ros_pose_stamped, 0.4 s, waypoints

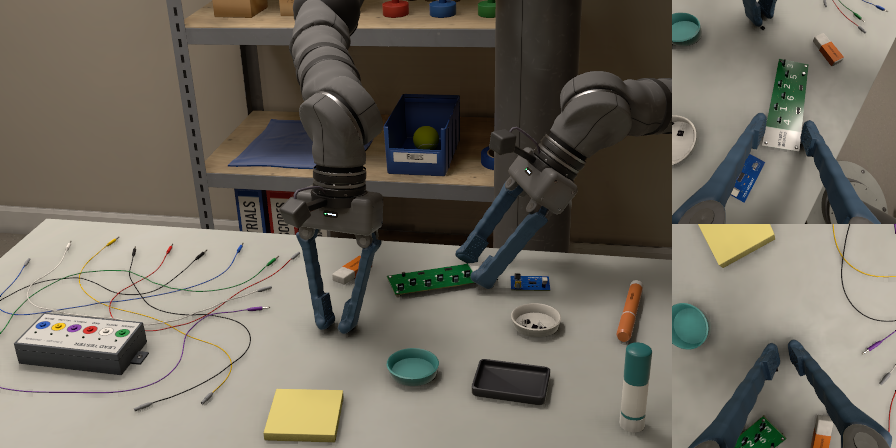R 743 -191 16, 22 -3 -98, -15 -99 0, 13. L 590 -35 20, 27 -56 -78, -90 -44 0, 48. Camera 1670 95 644, -85 -26 -46, -25 97 -7
right_pose: {position: {x: 0.7429, y: -0.1914, z: 0.0162}, orientation: {x: 0.991, y: -0.075, z: 0.111, w: 0.008}}
right_gripper: {position: 0.0130}
left_pose: {position: {x: 0.5902, y: -0.0351, z: 0.0200}, orientation: {x: 0.800, y: -0.501, z: 0.280, w: 0.175}}
left_gripper: {position: 0.0483}

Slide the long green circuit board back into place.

right_pose: {position: {x: 0.7408, y: -0.1884, z: 0.0256}, orientation: {x: 0.992, y: -0.075, z: 0.099, w: 0.008}}
left_pose: {position: {x: 0.5895, y: -0.0342, z: 0.0159}, orientation: {x: 0.801, y: -0.502, z: 0.277, w: 0.173}}
left_gripper: {position: 0.0384}
